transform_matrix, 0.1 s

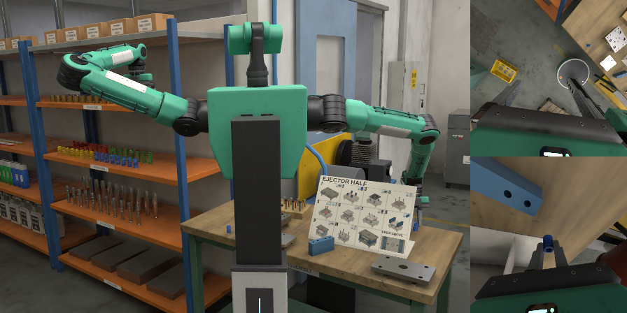R 402 -671 67, -38 1 -93, 0 -100 -1, 21. L 300 503 643, 0 0 -100, 0 -100 0, 110. Base. Camera -1338 -62 773, 97 10 -22, 10 -99 -4
right matrix: 0.925 -0.004 -0.380 0.402 -0.001 -1.000 0.007 -0.671 -0.380 -0.006 -0.925 0.067; gripper: 0.021
left matrix: 1.000 0.000 -0.001 0.300 0.000 -1.000 0.000 0.503 -0.001 0.000 -1.000 0.643; gripper: 0.110
base: 0.000 0.000 0.000

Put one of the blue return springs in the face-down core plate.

right matrix: 0.924 -0.004 -0.381 0.437 -0.001 -1.000 0.007 -0.632 -0.381 -0.006 -0.924 0.071; gripper: 0.000
left matrix: 1.000 0.000 -0.002 0.301 0.000 -1.000 0.000 0.503 -0.002 0.000 -1.000 0.643
